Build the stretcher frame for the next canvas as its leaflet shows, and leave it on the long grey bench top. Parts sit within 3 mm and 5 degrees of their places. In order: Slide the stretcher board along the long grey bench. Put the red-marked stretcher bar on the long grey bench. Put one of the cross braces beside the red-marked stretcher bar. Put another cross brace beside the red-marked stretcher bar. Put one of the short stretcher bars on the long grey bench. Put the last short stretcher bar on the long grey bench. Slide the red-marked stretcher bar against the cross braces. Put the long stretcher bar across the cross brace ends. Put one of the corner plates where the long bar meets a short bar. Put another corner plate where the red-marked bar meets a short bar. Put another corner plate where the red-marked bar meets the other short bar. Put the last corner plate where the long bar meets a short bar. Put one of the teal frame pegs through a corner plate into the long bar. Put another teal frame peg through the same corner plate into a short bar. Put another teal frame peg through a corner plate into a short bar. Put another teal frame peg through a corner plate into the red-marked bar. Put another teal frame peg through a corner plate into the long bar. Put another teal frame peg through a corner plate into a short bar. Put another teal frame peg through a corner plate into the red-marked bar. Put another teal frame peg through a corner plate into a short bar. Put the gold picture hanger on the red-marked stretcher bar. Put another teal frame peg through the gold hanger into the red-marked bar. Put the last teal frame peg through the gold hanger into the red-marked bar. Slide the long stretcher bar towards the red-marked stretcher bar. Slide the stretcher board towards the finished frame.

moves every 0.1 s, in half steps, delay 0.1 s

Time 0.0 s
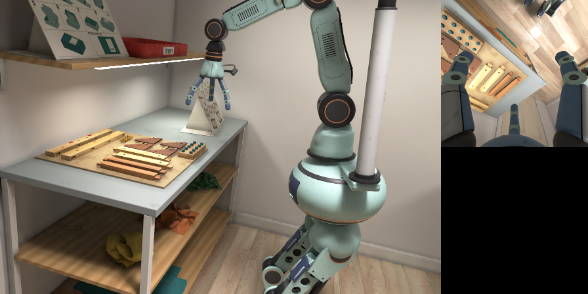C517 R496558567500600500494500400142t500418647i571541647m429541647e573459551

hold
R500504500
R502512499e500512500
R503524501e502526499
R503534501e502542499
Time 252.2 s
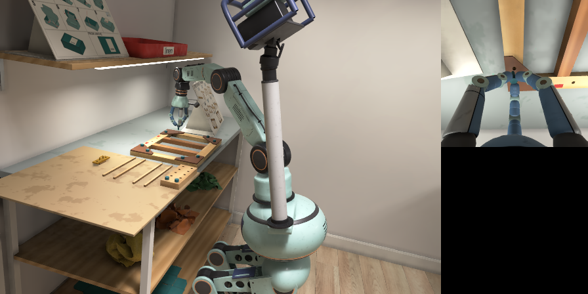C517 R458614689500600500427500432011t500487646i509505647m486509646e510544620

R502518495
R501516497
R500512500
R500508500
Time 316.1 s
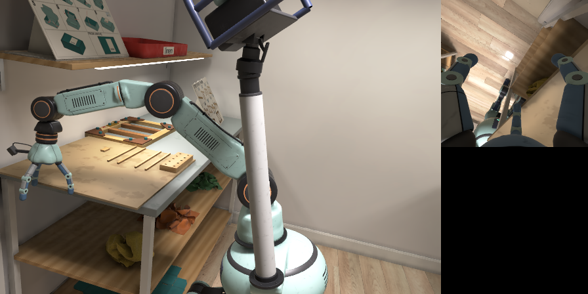C517 R377626494496599486527514595136t500425647i565538647m436545646e465548500

R500496504m499496500
R502498512m499494501
R505498518m499494501
R507500523
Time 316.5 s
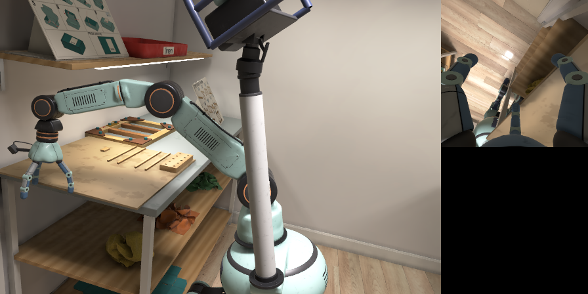C517 R378625496496599487527514595134t500425647i565538647m436539647e465548500

R509500527m499500500
R511502530m499504499
R510502533i500505499m497506499
R511502539i501507499m496510498
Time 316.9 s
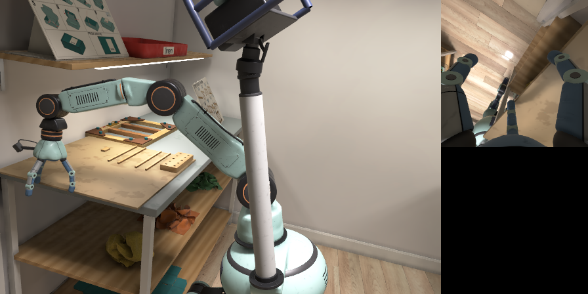C517 R379625500496599486527515595128t500425647i566528648m436526648e466546502

R513502543i501511499m496514498
R516502548502498499500i502515498m495518497
R516502553i502517498m495521497
R517504554i502519497m494523496
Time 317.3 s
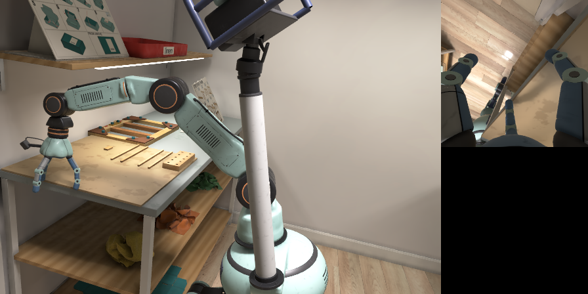C517 R381625506496599486526515595126t500425647i565525648m436522648e468545505

R519504558i503520496m493525495
R518506561i503521496m493526494
R516506562i504521496m492527494
R517506559i504521495m492527493
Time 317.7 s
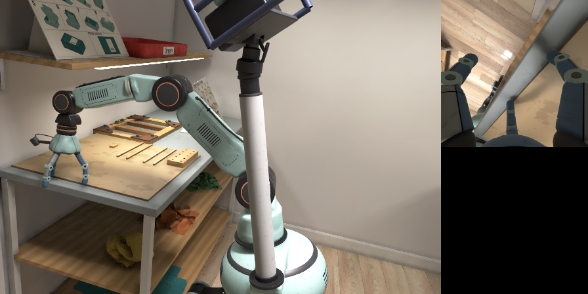C517 R384625516496599485526515595128t500425647i564530647m435527647e469544508

R516506557i505521495m493526493
R514506553i505522495m493526493
R513506547i505520495m494525492
R511508539i504519495m494525492
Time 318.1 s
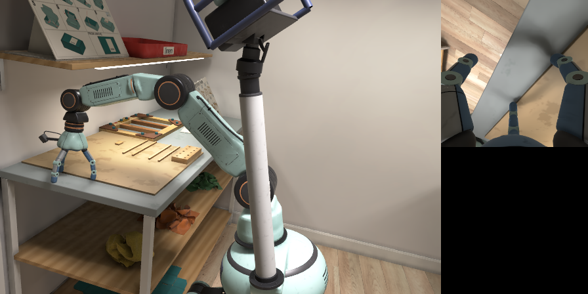C517 R387625524496599486526515595134t500425647i564537647m434536647e471543512

R509508531i504517495
hold
R506506520i504514495
Rm494520493
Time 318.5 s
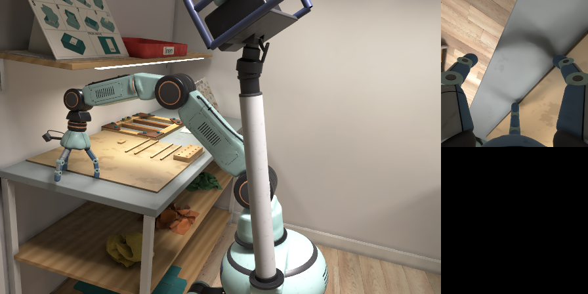C517 R387625527496599486526515595137t500425647i565542646m435540646e471543513

hold
Ri503511496m495517494
R501504506i503506498m495511495
Ri503504499m496508496
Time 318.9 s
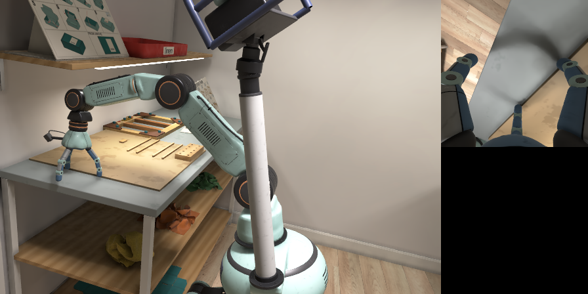C517 R388625529496599486527514595142t500425647i564549644m434548644e471543514

Ri502501499m497506497
Ri501499500m498504498
Ri501498500m499502499
Ri500496501m500501500
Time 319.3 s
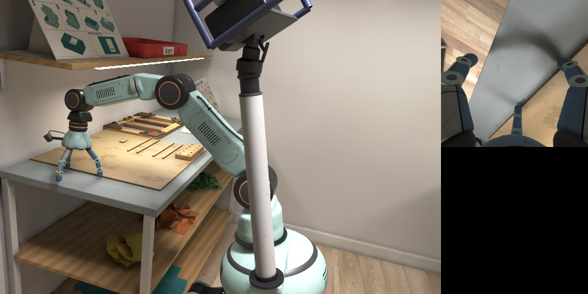C517 R388625529496599486527514595142t500425647i565549644m433549644e471544514

Ri500490502m500499500
Rt500497500i504493502m497501500
R497496490t500493500i505497501m495501500
R493486474m495501501
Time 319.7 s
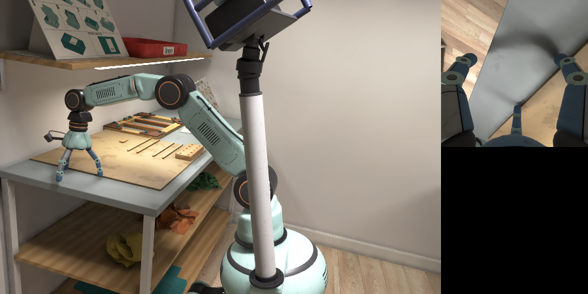C517 R388625529496599487526514595142t500423647i569541646m431548644e471544514

R494480454503500501500m498495502
R497476438504500500500m501493503
R499474424505500497500m502493502
R499470415505500497500
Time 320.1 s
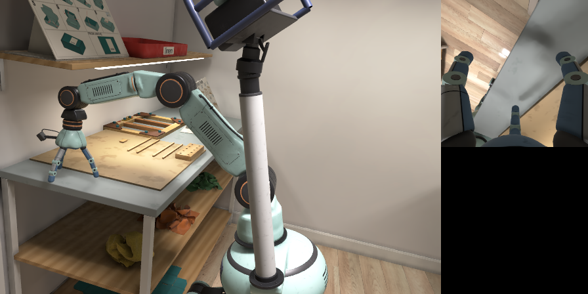C517 R387621518497599489526512596142t500418647i571542646m428544646e472541509

R498470409508500498500
R500468408508498498500
R499468411505500497500
R500470412505500497500
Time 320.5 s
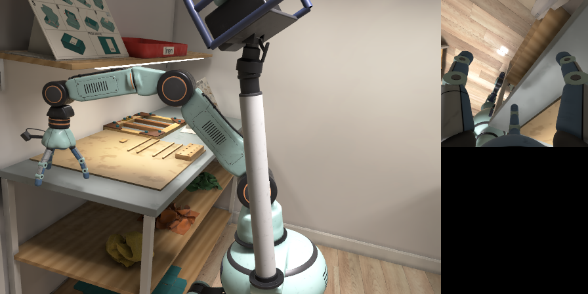C517 R387614498498600495526506596142t500418647i571542646m429541647e473539501

R498472418506500499500
R500474426506500499500
R500480444504500498500
R499488460502500499500
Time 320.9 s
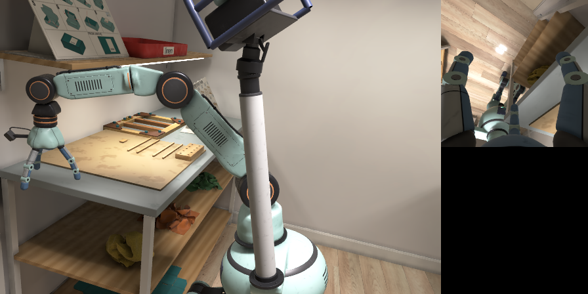C517 R386609483499600499526501596142t500418647i571542646m429541647e473539493

R500494478502500499500
hold
hold
R500500500
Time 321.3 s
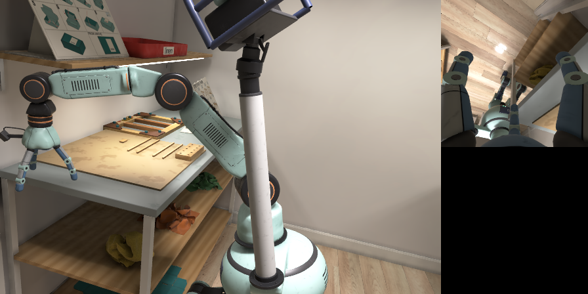C517 R386607478500600500526500596142t500418647i571542646m429541647e472540490

hold
hold
hold
hold
